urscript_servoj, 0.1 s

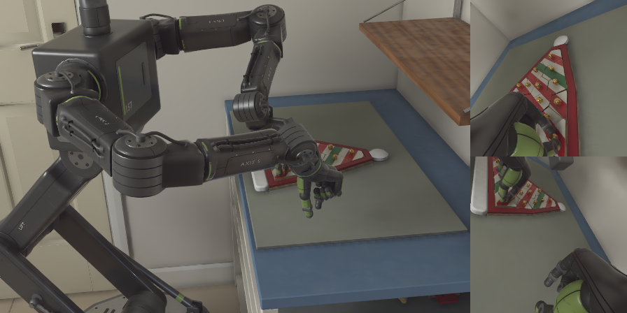R joints 84 40 -92 84 106 -52 -34, 541 -116 76, 0 1 -100, 34 94 1, 12, tips 15 28 124, 15 66 126, 7 43 74, -10 40 66, -22 39 59. L joints 97 16 -114 108 75 -100 157, 425 107 44, -1 -1 -100, -42 -91 1, 1, tips 16 -35 124, 16 -57 126, 6 -45 62, -10 -43 56, -22 -41 51. Torso joints 351. Base. Camera 713 -1231 757, -26 86 -44, 96 27 -4
servoj([1.4695, 0.7011, -1.5974, 1.4680, 1.8483, -0.9007, -0.5927]) # right
rq_move(223) # right
set_thumb([0.015, 0.028, 0.124]) # right
set_index([0.015, 0.066, 0.126]) # right
set_middle([0.007, 0.043, 0.074]) # right
set_ring([-0.010, 0.040, 0.066]) # right
set_little([-0.022, 0.039, 0.059]) # right
servoj([1.6879, 0.2831, -1.9938, 1.8828, 1.3097, -1.7525, 2.7393]) # left
rq_move(253) # left
set_thumb([0.016, -0.035, 0.124]) # left
set_index([0.016, -0.057, 0.126]) # left
set_middle([0.006, -0.045, 0.062]) # left
set_ring([-0.010, -0.043, 0.056]) # left
set_little([-0.022, -0.041, 0.051]) # left
set_torso([0.351])
set_base([0.000, 0.000, 0.0000])

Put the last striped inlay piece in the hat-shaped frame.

rq_move(222) # right
set_ring([-0.010, 0.041, 0.065]) # right
set_little([-0.021, 0.039, 0.060]) # right
servoj([1.6819, 0.2817, -1.9972, 1.8798, 1.3037, -1.7494, 2.7418]) # left
rq_move(255) # left
set_thumb([0.017, -0.050, 0.119]) # left
set_index([0.019, -0.042, 0.120]) # left
set_ring([-0.011, -0.043, 0.056]) # left
set_little([-0.021, -0.041, 0.051]) # left
set_base([0.000, 0.000, 0.0001])
